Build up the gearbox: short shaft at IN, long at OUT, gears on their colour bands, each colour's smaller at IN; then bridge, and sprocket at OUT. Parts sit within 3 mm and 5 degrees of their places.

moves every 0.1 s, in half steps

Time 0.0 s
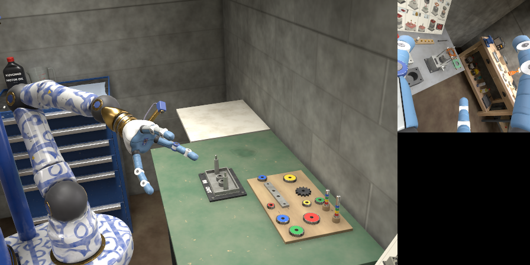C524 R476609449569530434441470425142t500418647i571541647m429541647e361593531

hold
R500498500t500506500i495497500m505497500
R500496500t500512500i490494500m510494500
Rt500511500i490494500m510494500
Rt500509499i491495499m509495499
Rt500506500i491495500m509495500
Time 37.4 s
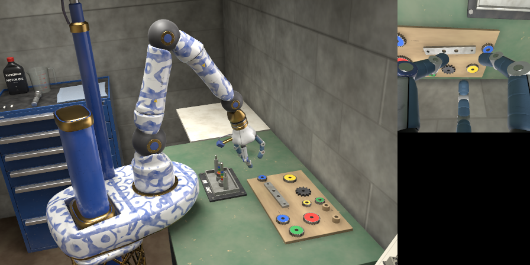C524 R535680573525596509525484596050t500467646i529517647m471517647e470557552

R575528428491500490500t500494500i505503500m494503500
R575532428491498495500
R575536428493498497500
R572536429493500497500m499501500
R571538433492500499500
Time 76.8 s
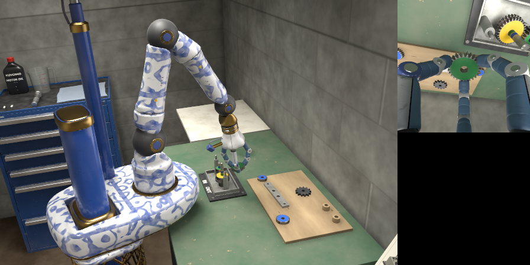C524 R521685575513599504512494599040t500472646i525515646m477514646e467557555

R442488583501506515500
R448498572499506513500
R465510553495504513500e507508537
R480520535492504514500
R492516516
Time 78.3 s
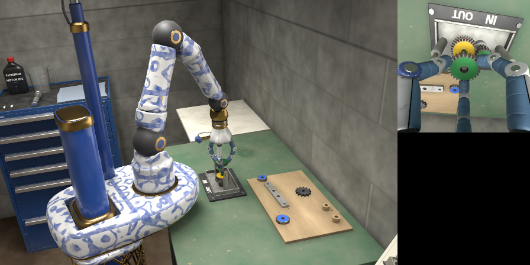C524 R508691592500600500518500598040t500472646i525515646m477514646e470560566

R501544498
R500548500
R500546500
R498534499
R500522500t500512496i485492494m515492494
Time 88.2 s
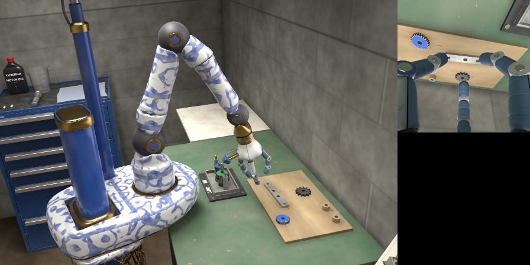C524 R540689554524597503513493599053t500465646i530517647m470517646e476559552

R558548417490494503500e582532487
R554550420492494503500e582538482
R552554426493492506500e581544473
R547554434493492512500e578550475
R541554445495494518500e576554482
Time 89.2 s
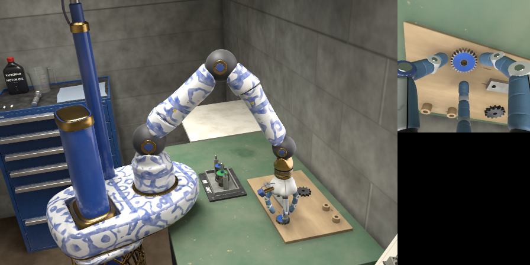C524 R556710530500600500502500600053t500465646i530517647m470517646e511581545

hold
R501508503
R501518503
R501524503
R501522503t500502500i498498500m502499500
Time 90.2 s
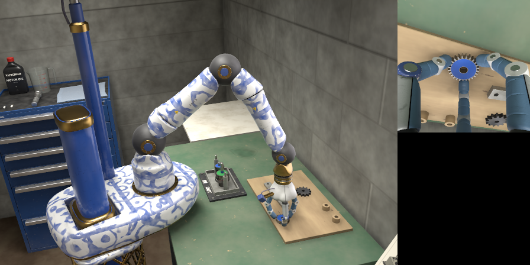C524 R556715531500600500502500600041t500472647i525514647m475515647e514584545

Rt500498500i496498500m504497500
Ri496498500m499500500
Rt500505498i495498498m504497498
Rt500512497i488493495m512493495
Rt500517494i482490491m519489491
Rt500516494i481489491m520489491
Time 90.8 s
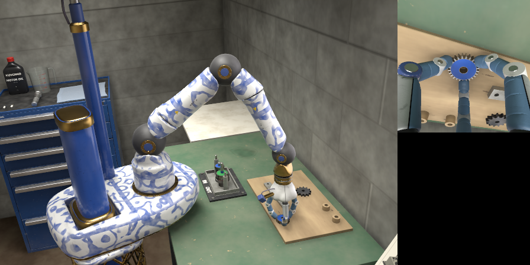C524 R556716531500600500503500600037t500473646i522513646m477514646e514584545

Rt500513496i484491493m516490493
R497498501t500510497i487493495m513492495
R490478509499502487500
R481456521497502475500m513491494
R463446541498502478500t500511496
R450448562501502485500i486492494m514491493
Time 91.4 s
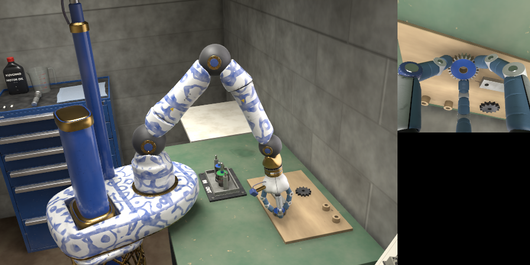C524 R552708535513599498504501600037t500473647i522513646m477513646e504575546

R445454571505502493500t500513495i485491493m517490492
R441458574505502498500t500515494i483490492m518489491
R441462574504502500500t500516494i482490492m519489491
R441464576504502500500i482490491
R441466576506502500500
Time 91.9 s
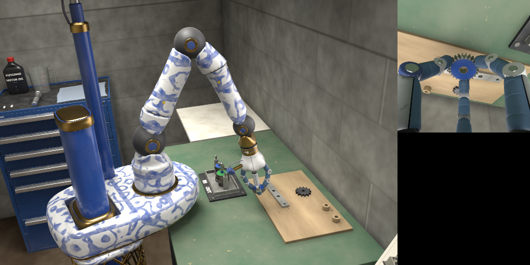C524 R537697555518598501506497600036t500474646i522513646m477514646e486564555

R440466578507500503500
R441468576507500505500
R441470576504502506500
R440472578503502510500
R440474578502500511500
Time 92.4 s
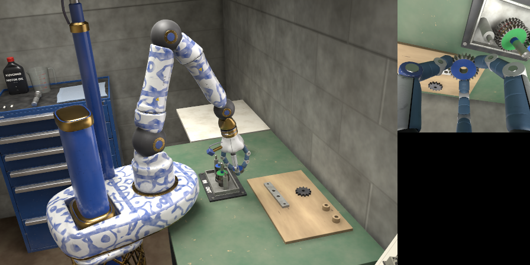C524 R521688576515599505507493600036t500474646i522513646m478514646e469558559

R445480571502500511500
R451484565499502513500e476498517
R463494552494502517500
R475504537488502519500i481491492m518488491
R488506519
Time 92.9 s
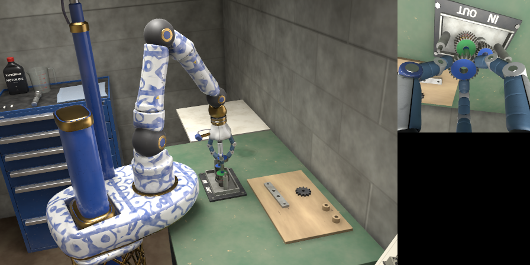C524 R509686592502600500510500600036t500474646i522513646m477514646e465559565

R498504506499500504500
R501502498
hold
hold
hold
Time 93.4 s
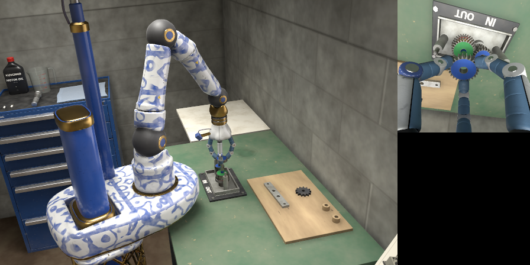C524 R508687592500600499510501600036t500474646i522514646m477514646e466559567

R500506500
R500514500
R498518499
R499518497
R501526498
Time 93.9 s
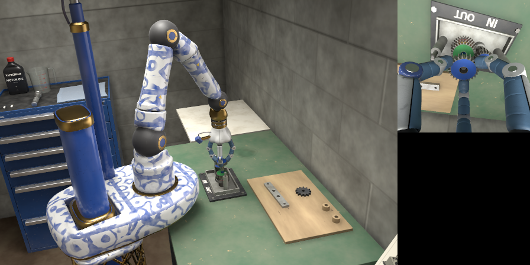C524 R508690592500600500510500600036t500474646i522514646m477514646e468560569

R500532500
R500536500
R501534498
R501528498
R500520500t500512495i486492494m514492494
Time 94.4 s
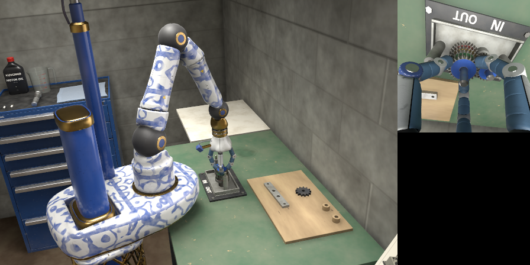C524 R508700592500600499510501600036t500474646i522514646m477514646e474564575

R498508499t500504498i495497498m505497498
R500498500t500499500i501500500m499500500
R500496500t500498500i501501500m499500500
R500492500t500498500i501501500m499500500
R500478500t500498500i501501500m499501500
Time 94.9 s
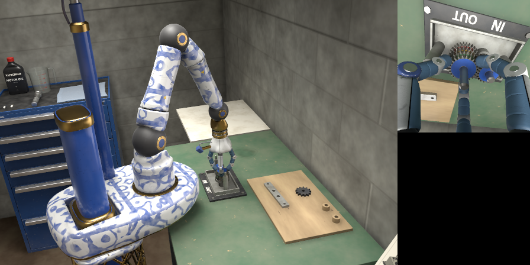C524 R508700592500600500510500600041t500471646i524515647m475515647e474565575

R500460500t500497500i503501500m497502500
R500442500m498501500
R500434500t500498500i503501500m498501500
R500456500
hold
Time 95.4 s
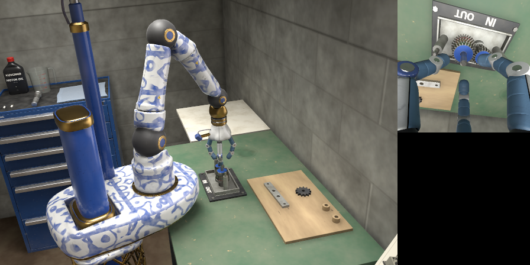C524 R508687592500600500510500600047t500468646i527516647m473516647e466559566

R500500500
hold
Ri501500500
Rt500493502i507503502m494503502
Rt500477505i520511504m480511504
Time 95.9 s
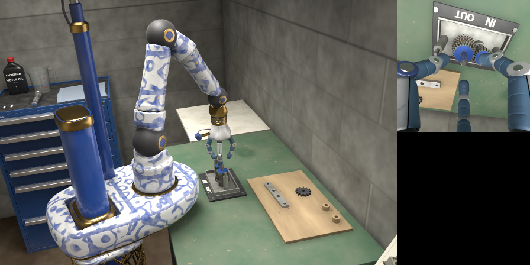C524 R508687592500600500510500600049t500468647i528516647m472516647e466559566

Rt500461502i534519502m466519502
Rt500463499i535520498m465520498
Rt500474496i524514496m475514496
Rt500487496
hold
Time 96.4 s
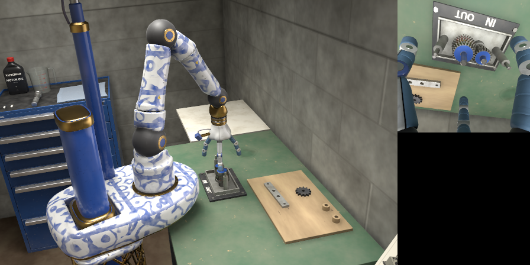C524 R508687592500600500510500600142t500420647i569540648m430540647e466559566

Rt500498499m499501499
hold
R503500499503502499500t500506500i498499499m502499499
R508502495508508490500t500513501i493496500m507496500
R517504489515516484500t500512500i490495500m510494500
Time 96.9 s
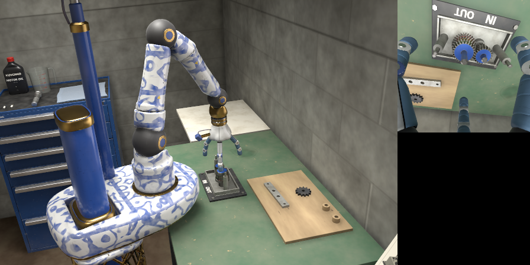C524 R509687592503600502512497599138t500425647i567539647m432539647e465559565

R525506486515520482500t500509500i490495500m510494500
R532508484512520485500t500506499i491495499m510495499
R532510484508518490500t500504500i491495500m510495500
R534510485507520494500t500504500i491494500m510494500
R534510485504520495500t500506500i490494500m511494500
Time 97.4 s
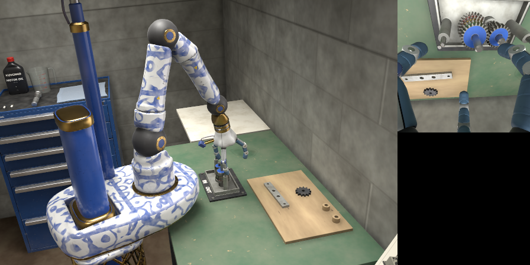C524 R517689588516598511529485594106t500436647i552530647m449530647e468559563

R534510485503520497500t500508500i490494500m510494500
R534510485503520499500t500508500i490494500m510494500
R534510483502520501500t500508500i490494496m510494495
R532512484502518501500t500508500i490494492m510494491
R533512487502518501500t500508500i490494489m510494488
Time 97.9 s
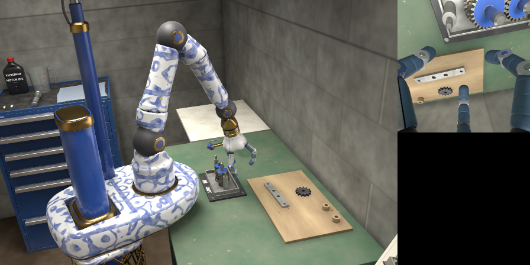C524 R526692584518598510546483587072t500448647i535520643m466520642e475561565

R534512485502520501500t500509497i496498494m504497494
R534510485502520501500t500511492i496498494m503498494
R532510484502520501500t500512489m502499497
R534512485502520501500t500510491i499500500m501500500
R533512487502520501500t500506499i495497498m505497498
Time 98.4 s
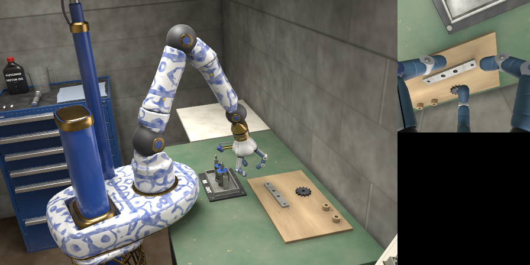C524 R535696580519598508562482576050t500466636i529517634m472516633e482564567

R532512484502520501500t500497503i499499498m500500499
R532512484503518499500t500499499
R532514484503518499500t500502495
R533514487504520501500t500503495
R533514487504520501500
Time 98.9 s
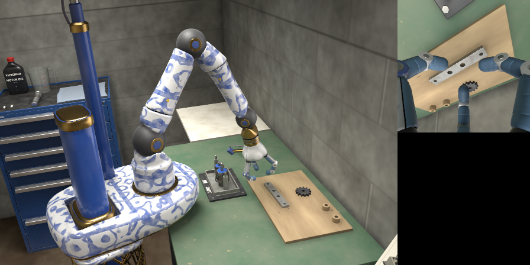C524 R544700576519598507575481563048t500468633i527516632m472516632e489569568

R531514486503520499500
R531514486503520499500e522518509
R531516486503520499500e524520509
R531518486502518501500e526520506
R529518486504518501500e526522506
